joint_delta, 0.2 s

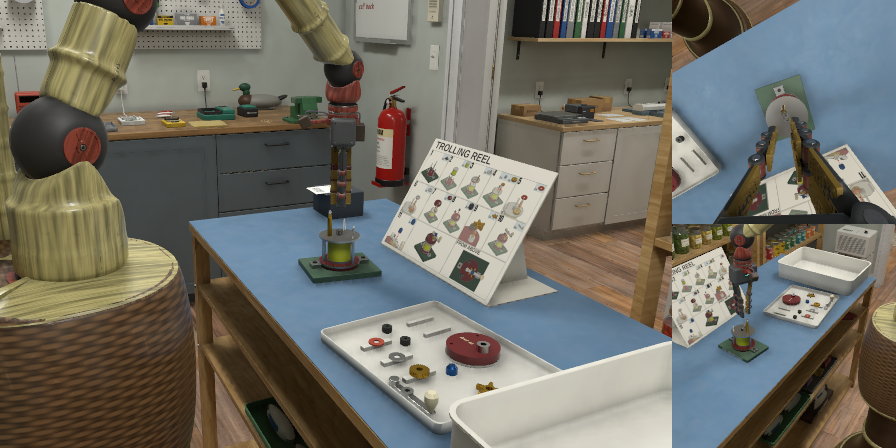R joints -16 28 16 89 0 46 47, 634 179 176, 0 1 -100, 52 86 1, 21. Torso joints 269. Camera -143 -969 553, 53 79 -30, 84 -55 2

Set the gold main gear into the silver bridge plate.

R533462506535500499448523
